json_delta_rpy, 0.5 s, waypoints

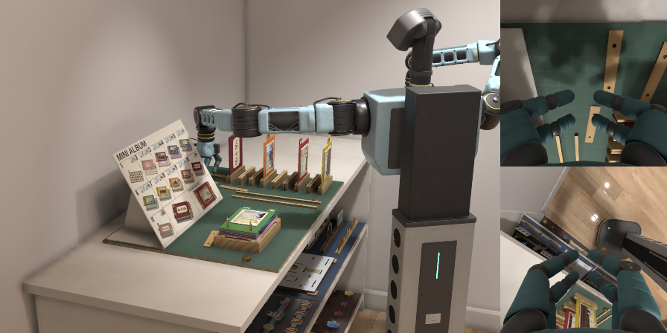R 402 -126 1040, 0 -1 -100, -99 -15 0, 12, tips 19 -14 131, 19 14 131, -19 14 131, -19 -15 131. L 431 600 870, 0 0 -100, 85 -52 1, 21, tips 19 19 109, 19 -18 109, -19 -19 109, -19 18 110. Base. Camera -1843 828 1669, 94 -16 -32, -17 -99 0

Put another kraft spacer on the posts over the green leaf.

{"right": {"position": {"x": 4.0, "y": -3.9, "z": -2.3}, "rotation": {"roll": 0.2, "pitch": 0.3, "yaw": 0.0}, "thumb": {"thumb_x": 0.0, "thumb_y": 0.9, "thumb_z": 0.0}, "index": {"index_x": 0.0, "index_y": -0.7, "index_z": 0.0}, "middle": {"middle_x": 0.0, "middle_y": 0.1, "middle_z": 0.0}, "ring": {"ring_x": 0.0, "ring_y": -0.1, "ring_z": 0.0}}, "left": {"position": {"x": 3.7, "y": -3.2, "z": 0.5}, "rotation": {"roll": 0.2, "pitch": 0.3, "yaw": 0.0}, "thumb": {"thumb_x": 0.0, "thumb_y": -0.4, "thumb_z": 0.2}, "index": {"index_x": 0.0, "index_y": 0.0, "index_z": -0.1}, "middle": {"middle_x": 0.0, "middle_y": -0.1, "middle_z": -0.1}, "ring": {"ring_x": 0.0, "ring_y": -0.1, "ring_z": -0.7}}, "base": {"forward": 33.4, "left": -19.8, "turn_left": -0.8}}
